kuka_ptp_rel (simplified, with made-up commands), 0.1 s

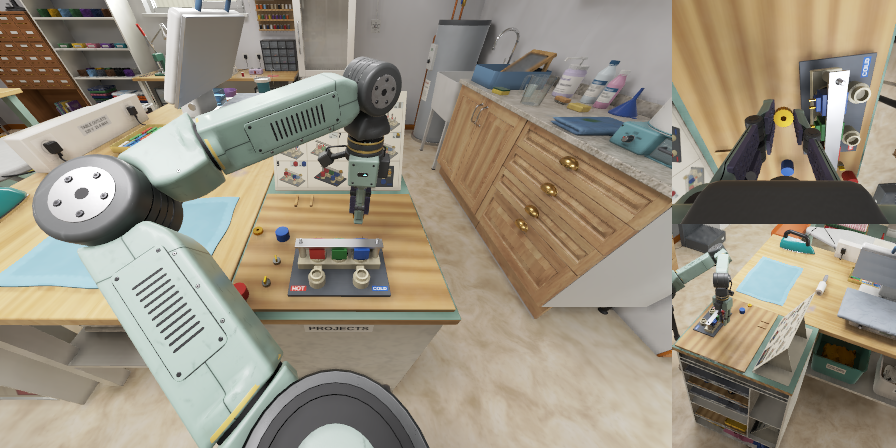R joints -55 113 68 111 61 100 -147, 627 -53 111, 1 0 -100, -99 12 -1, 23. Torso joints 560. Base. Head 0 43. Camera 239 0 434, 73 0 -68, 0 -100 0

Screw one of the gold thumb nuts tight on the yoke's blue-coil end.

PTP_REL {A1 -0.35, A2 0.74, A3 -1.66, A4 2.06, A5 -1.80, A6 -0.30, A7 -2.38}
GRIP(0.0)
SET_torso({t1 1.5})
